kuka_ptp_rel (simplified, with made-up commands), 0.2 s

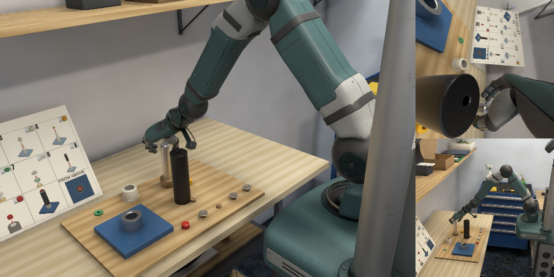R joints -7 31 114 -14 -50, 653 55 140, 40 -41 -82, 72 70 0, 45, tips 15 17 124, 21 77 125, 4 77 125. Torso joints 655. Base. Camera -250 625 665, 70 -57 -43, -65 -76 -5

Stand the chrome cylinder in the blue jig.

PTP_REL {A1 0.01, A2 0.25, A3 -0.28, A4 0.05, A5 0.02}
GRIP(45.3)
